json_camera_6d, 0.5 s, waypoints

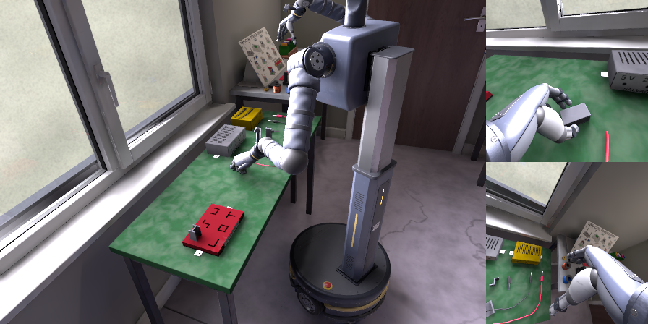R 226 -628 1647, 8 83 54, -62 -38 68, 96, tips 15 -12 123, 21 106 124, 4 106 125, -13 107 122, -28 104 102. L -4 22 1544, 0 46 89, 98 -16 8, 42, tips 15 -18 124, 24 -76 125, 6 -76 125, -10 -41 66, -21 -39 59. Base. Camera 892, -8 -83 -55
{"right": {"position": [0.226, -0.628, 1.647], "rotation": [-0.779, 0.394, -0.487, -0.621, -0.385, 0.683], "gripper": 0.096, "thumb": [0.015, -0.012, 0.123], "index": [0.021, 0.106, 0.124], "middle": [0.004, 0.106, 0.125], "ring": [-0.013, 0.107, 0.122], "little": [-0.028, 0.104, 0.102]}, "left": {"position": [-0.004, 0.022, 1.544], "rotation": [-0.179, -0.875, 0.450, 0.984, -0.158, 0.083], "gripper": 0.042, "thumb": [0.015, -0.018, 0.124], "index": [0.024, -0.076, 0.125], "middle": [0.006, -0.076, 0.125], "ring": [-0.010, -0.041, 0.066], "little": [-0.021, -0.039, 0.059]}, "base": [0.000, 0.000, 0.000]}

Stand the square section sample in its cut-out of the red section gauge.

{"right": {"position": [0.226, -0.628, 1.647], "rotation": [-0.780, 0.393, -0.487, -0.621, -0.385, 0.682], "gripper": 0.096, "thumb": [0.015, -0.012, 0.123], "index": [0.021, 0.106, 0.124], "middle": [0.004, 0.106, 0.125], "ring": [-0.013, 0.107, 0.122], "little": [-0.028, 0.104, 0.102]}, "left": {"position": [-0.003, 0.031, 1.549], "rotation": [-0.183, -0.873, 0.452, 0.983, -0.156, 0.097], "gripper": 0.026, "thumb": [0.015, -0.026, 0.124], "index": [0.024, -0.066, 0.125], "middle": [0.006, -0.066, 0.125], "ring": [-0.010, -0.041, 0.065], "little": [-0.020, -0.039, 0.059]}, "base": [0.000, 0.000, -0.001]}
